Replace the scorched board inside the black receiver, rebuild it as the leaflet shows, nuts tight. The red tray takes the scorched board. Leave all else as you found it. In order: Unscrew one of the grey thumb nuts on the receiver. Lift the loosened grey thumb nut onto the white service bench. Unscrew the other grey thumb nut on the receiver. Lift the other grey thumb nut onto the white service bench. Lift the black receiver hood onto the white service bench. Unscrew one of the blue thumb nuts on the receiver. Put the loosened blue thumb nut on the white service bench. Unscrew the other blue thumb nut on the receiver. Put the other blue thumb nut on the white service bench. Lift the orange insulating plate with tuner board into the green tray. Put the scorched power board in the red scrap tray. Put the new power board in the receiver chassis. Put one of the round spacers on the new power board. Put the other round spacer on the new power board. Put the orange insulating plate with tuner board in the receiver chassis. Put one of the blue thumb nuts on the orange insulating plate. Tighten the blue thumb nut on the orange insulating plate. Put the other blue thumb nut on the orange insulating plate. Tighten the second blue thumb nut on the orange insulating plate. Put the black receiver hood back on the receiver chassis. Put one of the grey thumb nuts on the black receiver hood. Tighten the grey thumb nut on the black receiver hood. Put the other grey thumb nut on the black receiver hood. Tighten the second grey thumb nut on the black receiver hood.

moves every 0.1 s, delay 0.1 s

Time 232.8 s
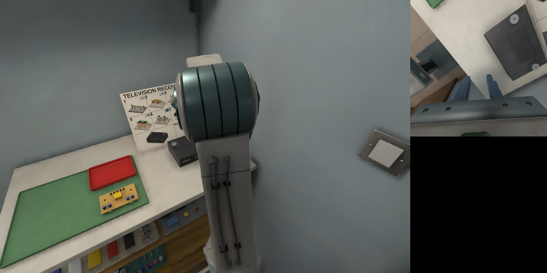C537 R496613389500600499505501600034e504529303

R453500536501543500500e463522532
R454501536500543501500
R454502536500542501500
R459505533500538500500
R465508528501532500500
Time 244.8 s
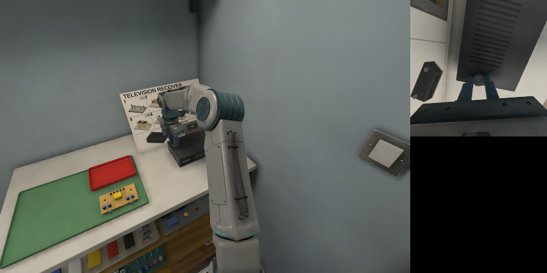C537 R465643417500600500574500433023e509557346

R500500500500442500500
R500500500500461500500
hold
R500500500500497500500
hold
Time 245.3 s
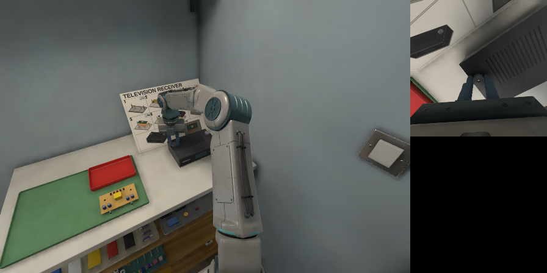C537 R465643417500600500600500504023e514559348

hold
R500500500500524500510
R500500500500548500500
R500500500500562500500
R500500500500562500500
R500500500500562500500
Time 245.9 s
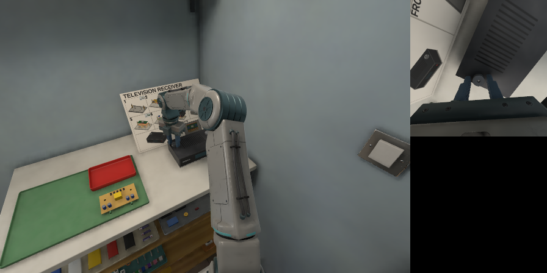C537 R465643417500600500583500444033e511558347

R500500500500562500500
R500500500500562500500
R500499500500562500500
R500500500500562500500e489497495
R500500500500563500500
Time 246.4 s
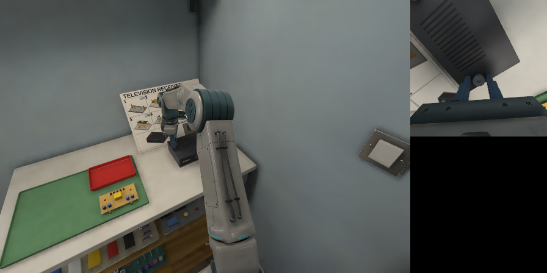C537 R465643417501600500491500400033e503555343

R500500500500563501500
R500499500500562501500
R500499499500562500500
R500500500500562500500
R499500500500562500500
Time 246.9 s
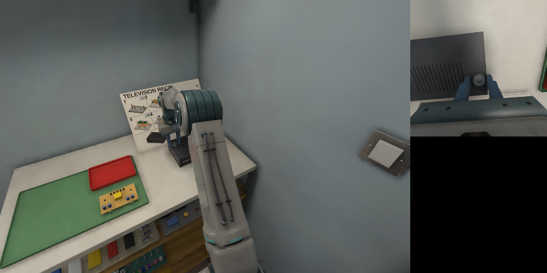C537 R465643417500600500408500461033e497554341

R500500500500562500500
R500500500500562500500
R500500500500562500500
R500500500500563500500
R500500500500563500500
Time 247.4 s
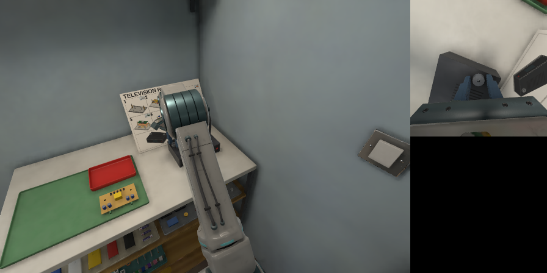C537 R465643417500600500421500562033e489554338

R500500500500562500500
R500500500500562500500
R500500500501562500500
R500500500501562500500
R500500499500562501500
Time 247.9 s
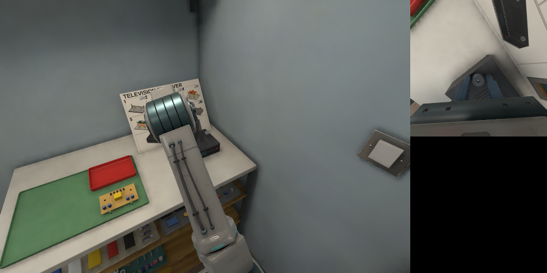C537 R465643417500600500517500598033e482555335

R500500500500558501500
R500500500500539500500
R500500500500512500487
R501500500500479500500
R501500500500454500500
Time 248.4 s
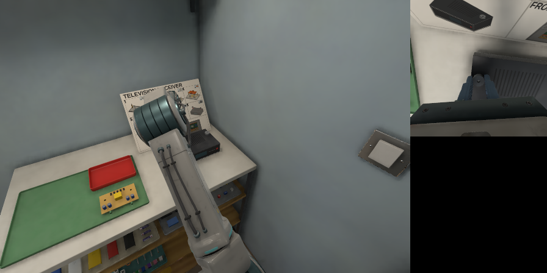C537 R465643417499600500572500570024e476557333

R501500500500440499500
R501500500500437499496
R501500500500438500500
R501500500500438500500
R500500500500438500500
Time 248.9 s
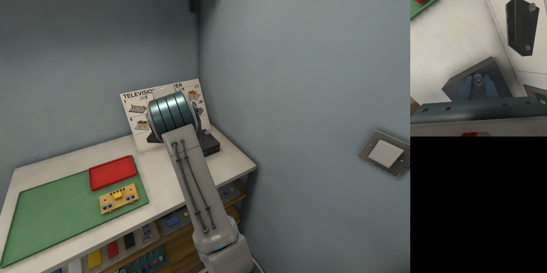C537 R465643417500600500489500599023e483555336

R501500500500438500500
R500500500500438500500
R500500501500437500500
R500500501500437500500e518500507
R500500501500438500500
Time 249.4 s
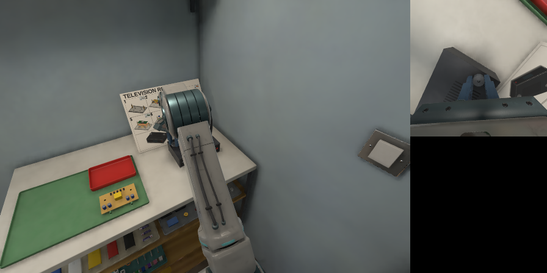C537 R465643417500600500408500538023e490554338

R500500501500438500500
R500500501500438500500
R500500501501437500500
R500500501501437500500
R500500501500438500500
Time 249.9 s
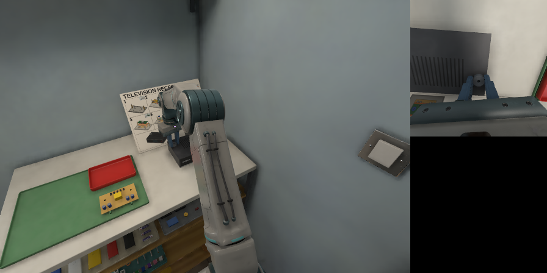C537 R465643417500600500430500429023e498554341

R500500501500438499500
R500500501500438500500
R500500501500437500500
R500500500501438500500
R500500500501438500500
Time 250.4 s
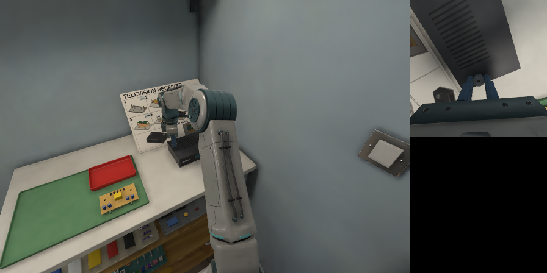C537 R465643417501600500529499404023e505556344

R500500500500438500500
R500500500500437500500
R500500500500437500500
R500500500500442500500
R500500500500462500500
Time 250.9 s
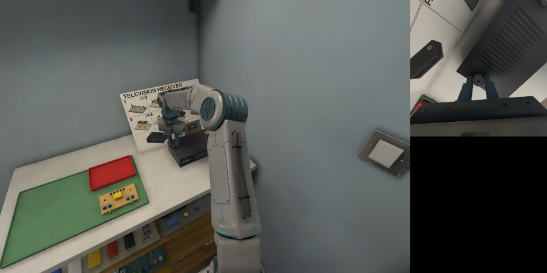C537 R465643417500600500598500480023e512558347

R500500500500484500500
hold
hold
R500500500500524500511e498499499
R500500500500548500500
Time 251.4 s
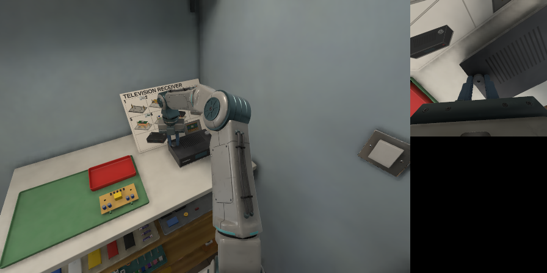C537 R465643417500600500600500502026e514559348

R500500500500561500500
R500500499500562500500
R500500500500562500500
R500500500500562500500
R500500500500562500500
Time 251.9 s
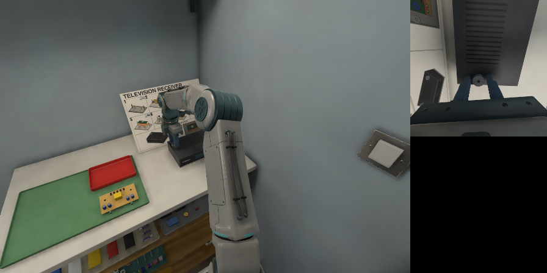C537 R465643417501600500553500415034e508557346

R500500500500563500500
R500499500500563500500
R499500500500562500500
R500500500500562500500
R500500500500562500500
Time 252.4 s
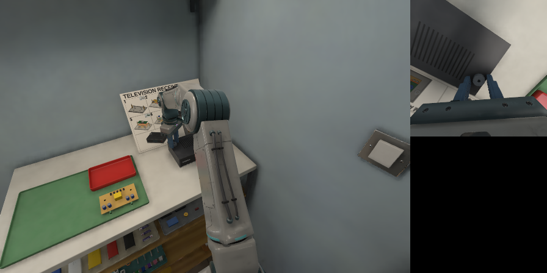C537 R465643417501600500450500413034e501555342

R500499500500562500500
R500499500501562500500
R500500500501562500500
R500500499500562500500
R500501500500562501500
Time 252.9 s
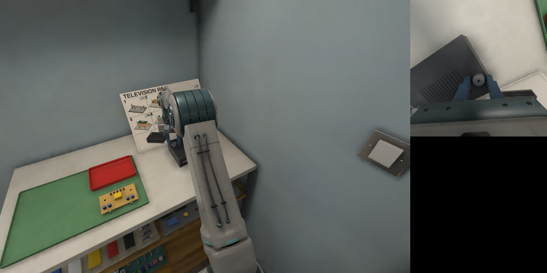C537 R465643417500600500400500502034e493554339

R500500500500563501500
R500500500500563500500
R500500500500562500500
R500500500500562500500
R500500500500562501500
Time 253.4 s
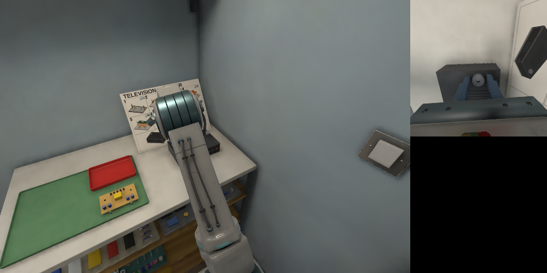C537 R465643417500600500445500584034e486554337

R500500500500562501500
R500500499500562500500
R501500499500562500500e488503496
R500500500500558500500
R501500501500539500500
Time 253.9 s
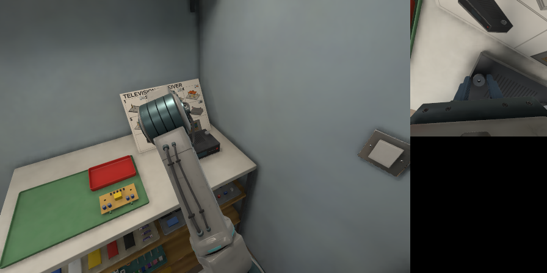C537 R465643417500600500556500583034e479556334

R499500500500513500486
R500500500500479500500
R500500500500453500500
R500500500500440500500
R500500500500438500496
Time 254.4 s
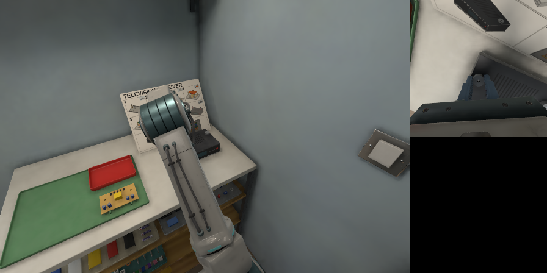C537 R465643417500600500542500591024e479556334

R500500500500438500500
R500500500500437500500
R500500500500437500500
R500500500500438500500
R500500500500438500500
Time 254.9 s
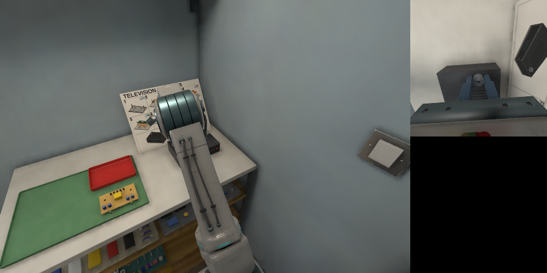C537 R465643417500600500449500586023e486554337

R500500500500438500500
R500500500500438500500
R500500500500438500500
R500500500500437500500
R500500501500437500500
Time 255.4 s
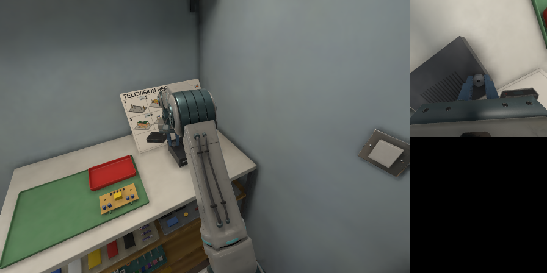C537 R465643417500600499401500486023e493554339

R500500501500438500500
R500500501500438500500
R500500500500438500500
R500500500501437500500
R500500500500437500500
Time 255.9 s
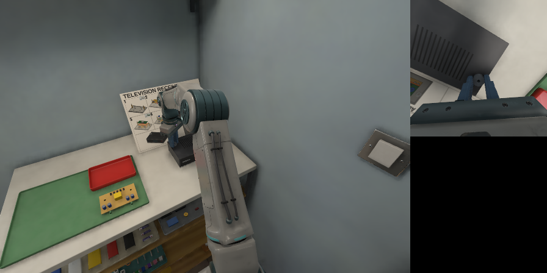C537 R465643417501600499456500410023e500555342

R500500500500438500500
R500500500500438500500e517505507
R500500500500438500500
R500500500500438500500
R500500500500438500500
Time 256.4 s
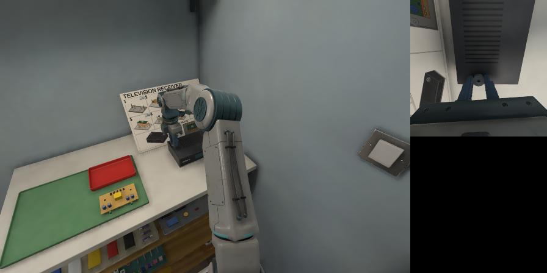C537 R465643417501600500558500419023e508556345

R500500500500437500500
R500500500500441500500
R500500500500462500500
R500500500500484500500
hold
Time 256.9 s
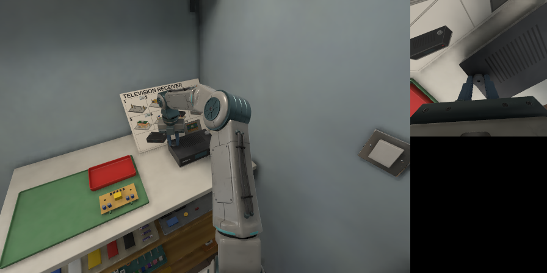C537 R465643417500600500600500503023e514559348

hold
R500500500500524500511
R500500500500548500500
R500500500500562500500
R500500500500562500500
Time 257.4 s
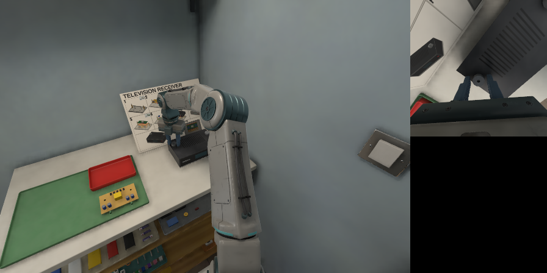C537 R465643417501600500593499464034e512558347

R500499500501562500500
R500500500500562500500
R500500500500562500500
R500500500500562500500
R500499500500563500500e489497495
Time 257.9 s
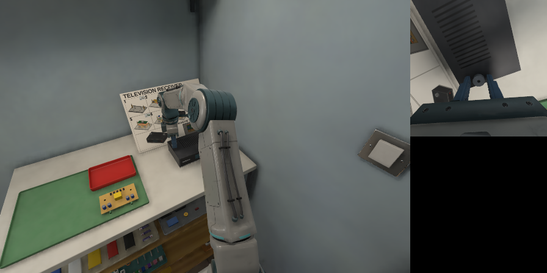C537 R465643417501600500513500401034e505555344

R500500500500563500500
R500500500500562500500
R500500500500562500500
R500499499500562500500
R501500500500562500500
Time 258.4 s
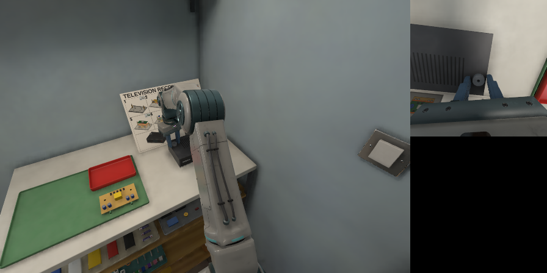C537 R465642417501600499419500442034e498554341

R500500500501562500500
R500500500501562500500
R500500500500562501500
R500500500500563501500
R500500500500563500500
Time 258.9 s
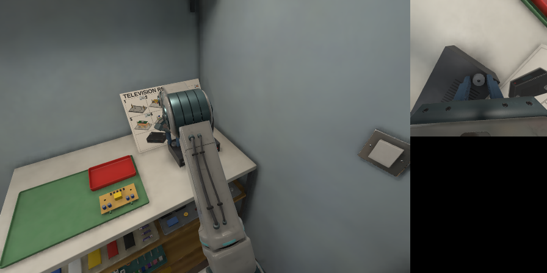C537 R465642417500600500406500534034e491554338

R499500499500562500500
R500500500500562500500
R500500500500562500500
R500500500500562500500
R500500500500562500500
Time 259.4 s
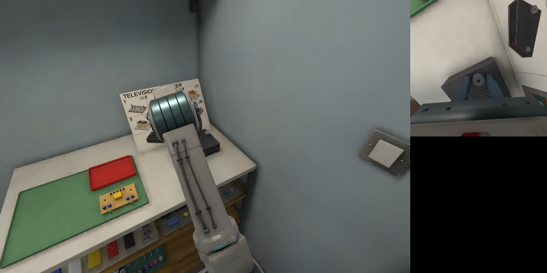C537 R465642417500600500496500600034e483555336

R501500500500562500500
R500500500501558500500
R500500500501539500500
R500500500500513500486
R500500500500479500500
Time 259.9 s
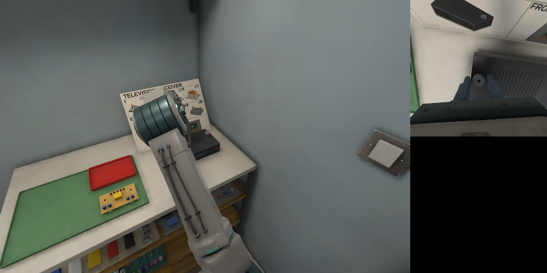C537 R465642417500600501574500567033e477556333

R500500500500453500500
R500500500500440500500
R500500500500438500496
R500500500500438500500
R500500500500438500500
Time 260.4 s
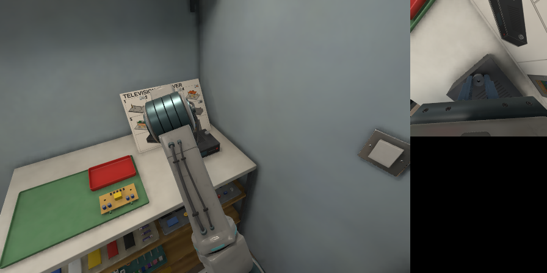C537 R465642417500600500500500600023e481555335

R500500500500437500500
R500500500500437499500
R500500500500438499500
R500500500500438500500
R500500500500438500500
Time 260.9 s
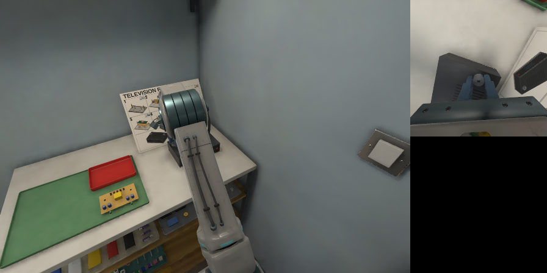C537 R465642417500600500412500548023e489554337

R500500500500437500500e518500507
R500500500500438500500
R500500500500438499500
R500500500500438499500
R500500500500437499500
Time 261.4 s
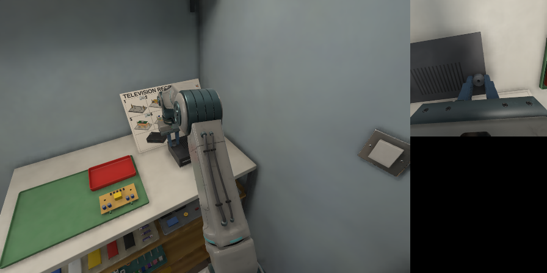C537 R465642417500600500411500455023e497554340

R500500500500437500500
R500500500500438500500
R501500500500438500500
R500499500500438499500
R500499500500438499500
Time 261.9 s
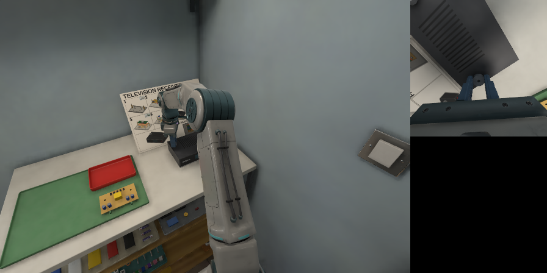C537 R465642417500600500508500400023e504555343

R500499501500438500500
R500499500500438500500
R500498500500438500500
R500498500500438500500
R500499500500441500500
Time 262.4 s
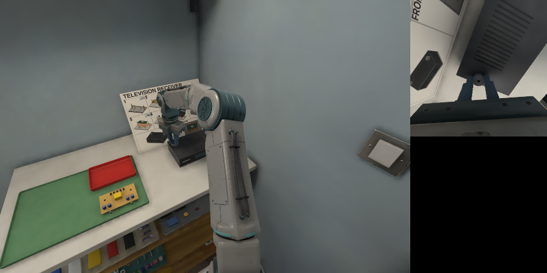C537 R465642417501600500587500450023e510557346

R500499500500461500500
hold
hold
R500500500500500500500
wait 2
R500492500
